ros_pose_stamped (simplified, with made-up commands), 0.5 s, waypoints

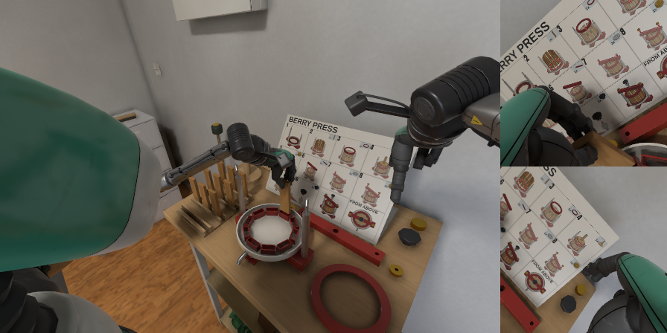R 558 -262 293, 0 0 -100, 100 -1 0, 96, tips 15 -12 123, 23 106 124, 6 106 125, -10 40 66, -21 39 60. L 602 -12 181, 11 -5 -99, -95 28 -12, 5, tips 15 -36 124, 24 -56 125, 6 -56 125, -10 -43 56, -22 -41 51. Base. Camera 119 -205 580, 71 44 -54, 47 -88 -10
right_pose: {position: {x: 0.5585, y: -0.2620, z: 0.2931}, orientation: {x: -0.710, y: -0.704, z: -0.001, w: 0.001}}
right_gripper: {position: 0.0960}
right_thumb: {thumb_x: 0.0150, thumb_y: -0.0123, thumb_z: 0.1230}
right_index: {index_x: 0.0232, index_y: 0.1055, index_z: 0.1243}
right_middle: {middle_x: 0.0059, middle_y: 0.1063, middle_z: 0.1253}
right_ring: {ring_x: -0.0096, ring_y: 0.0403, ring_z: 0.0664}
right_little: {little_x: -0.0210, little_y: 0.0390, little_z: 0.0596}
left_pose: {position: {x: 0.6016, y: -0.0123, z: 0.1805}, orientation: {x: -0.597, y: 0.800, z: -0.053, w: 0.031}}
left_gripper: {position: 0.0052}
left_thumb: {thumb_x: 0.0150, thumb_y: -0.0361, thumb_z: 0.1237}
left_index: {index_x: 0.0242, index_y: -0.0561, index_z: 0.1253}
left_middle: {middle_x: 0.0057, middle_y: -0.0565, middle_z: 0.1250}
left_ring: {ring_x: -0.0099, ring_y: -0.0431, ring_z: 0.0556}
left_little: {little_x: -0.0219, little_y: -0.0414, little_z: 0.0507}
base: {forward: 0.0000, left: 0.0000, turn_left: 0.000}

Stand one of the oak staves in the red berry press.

right_pose: {position: {x: 0.5589, y: -0.2616, z: 0.2933}, orientation: {x: -0.707, y: -0.707, z: 0.000, w: 0.000}}
right_thumb: {thumb_x: 0.0149, thumb_y: -0.0120, thumb_z: 0.1231}
right_index: {index_x: 0.0231, index_y: 0.1056, index_z: 0.1242}
right_middle: {middle_x: 0.0060, middle_y: 0.1063, middle_z: 0.1253}
right_ring: {ring_x: -0.0096, ring_y: 0.0404, ring_z: 0.0663}
right_little: {little_x: -0.0209, little_y: 0.0388, little_z: 0.0605}
left_pose: {position: {x: 0.6014, y: -0.0118, z: 0.1742}, orientation: {x: -0.600, y: 0.797, z: -0.056, w: 0.042}}
left_gripper: {position: 0.0000}
left_thumb: {thumb_x: 0.0219, thumb_y: -0.0802, thumb_z: 0.0963}
left_index: {index_x: 0.0183, index_y: -0.0322, index_z: 0.1132}
left_middle: {middle_x: 0.0047, middle_y: -0.0336, middle_z: 0.1110}
left_ring: {ring_x: -0.0100, ring_y: -0.0434, ring_z: 0.0555}
left_little: {little_x: -0.0216, little_y: -0.0414, little_z: 0.0506}
base: {forward: 0.0003, left: -0.0001, turn_left: 0.000}
